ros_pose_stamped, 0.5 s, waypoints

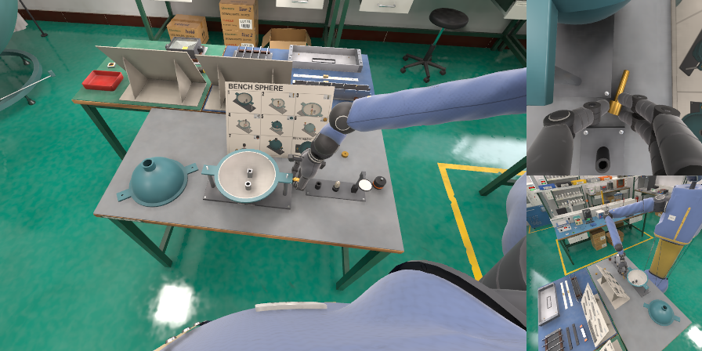R 645 -283 30, 19 19 -96, 92 -37 11, 14, tips 0 -20 176, 15 15 178, -15 19 178. Head -13 55. Camera 127 -25 871, 55 -13 -82, -23 -97 0
pose: {position: {x: 0.6451, y: -0.2828, z: 0.0299}, orientation: {x: -0.816, y: -0.562, z: -0.134, w: 0.026}}
gripper: {position: 0.0141}
thumb: {thumb_x: 0.0000, thumb_y: -0.0197, thumb_z: 0.1762}
index: {index_x: 0.0152, index_y: 0.0152, index_z: 0.1776}
middle: {middle_x: -0.0152, middle_y: 0.0186, middle_z: 0.1782}
head: {pan: -0.233, tilt: 0.961}

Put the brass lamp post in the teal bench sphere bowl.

pose: {position: {x: 0.6450, y: -0.2830, z: 0.0700}, orientation: {x: -0.816, y: -0.562, z: -0.134, w: 0.027}}
gripper: {position: 0.0000}
thumb: {thumb_x: 0.0000, thumb_y: -0.0127, thumb_z: 0.1743}
index: {index_x: 0.0152, index_y: 0.0090, index_z: 0.1756}
middle: {middle_x: -0.0152, middle_y: 0.0106, middle_z: 0.1752}
